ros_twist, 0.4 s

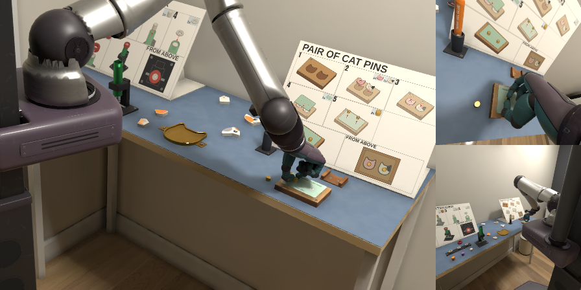R 547 -208 22, 3 4 -100, 100 -6 3, 1, tips 19 34 107, 19 56 109, 6 45 62, -10 43 56, -22 42 51. Base. Camera -332 -904 675, 59 66 -47, 78 -61 11

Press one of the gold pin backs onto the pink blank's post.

twist: {linear: {x: -0.001, y: 0.000, z: -0.011}, angular: {x: 0.00, y: 0.00, z: 0.00}}
gripper: {position: 0.000}
thumb: {thumb_x: 0.003, thumb_y: 0.021, thumb_z: -0.016}
index: {index_x: 0.005, index_y: -0.017, index_z: -0.016}
middle: {middle_x: 0.000, middle_y: 0.000, middle_z: 0.000}
ring: {ring_x: 0.000, ring_y: 0.000, ring_z: 0.000}
little: {little_x: 0.000, little_y: 0.000, little_z: 0.000}
cmd_vel: {linear: {x: 0.000, y: 0.000}, angular: {z: 0.000}}
